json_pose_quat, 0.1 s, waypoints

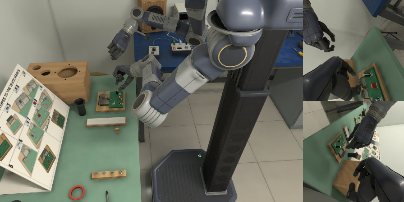R 441 -330 147, 68 -5 -73, 7 100 0, 9, tips 18 30 107, 18 64 108, 7 43 74, -10 40 66, -22 39 60. L 405 -175 87, 57 16 -80, -34 94 -6, 17, tips 15 -24 124, 15 -69 125, 6 -43 74, -10 -40 66, -21 -39 60. Base. Camera 309 741 855, -5 -72 -69, -100 6 1
{"right": {"position": [0.441, -0.330, 0.147], "rotation": [0.366, 0.034, 0.930, -0.012], "gripper": 0.009, "thumb": [0.018, 0.030, 0.107], "index": [0.018, 0.064, 0.108], "middle": [0.007, 0.043, 0.074], "ring": [-0.010, 0.040, 0.066], "little": [-0.022, 0.039, 0.060]}, "left": {"position": [0.405, -0.175, 0.087], "rotation": [0.312, -0.172, 0.934, 0.028], "gripper": 0.017, "thumb": [0.015, -0.024, 0.124], "index": [0.015, -0.069, 0.125], "middle": [0.006, -0.043, 0.074], "ring": [-0.010, -0.040, 0.066], "little": [-0.021, -0.039, 0.060]}, "base": [0.000, 0.000, 0.000]}

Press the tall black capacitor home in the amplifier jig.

{"right": {"position": [0.440, -0.329, 0.147], "rotation": [0.366, 0.036, 0.930, -0.014], "index": [0.018, 0.065, 0.108], "middle": [0.007, 0.044, 0.073], "ring": [-0.010, 0.040, 0.065], "little": [-0.021, 0.040, 0.059]}, "left": {"position": [0.376, -0.136, 0.129], "rotation": [0.313, -0.171, 0.934, 0.033], "gripper": 0.016, "middle": [0.006, -0.043, 0.073], "ring": [-0.010, -0.040, 0.065]}}
